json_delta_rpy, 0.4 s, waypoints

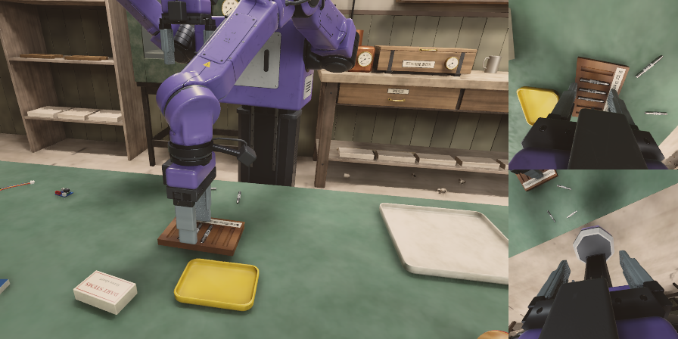R 356 -48 1036, 0 0 -100, 0 -100 0, 94. L 605 100 787, 0 0 -100, -99 -15 0, 59. Camera 1007 351 1096, -86 -31 -40, -35 94 3

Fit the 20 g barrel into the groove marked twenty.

{"right": {"position": {"x": -0.3, "y": 0.1, "z": 0.2}}, "left": {"position": {"x": 0.3, "y": -0.2, "z": -3.2}, "rotation": {"roll": 0.0, "pitch": -0.1, "yaw": 0.0}, "grip": 0.49}}
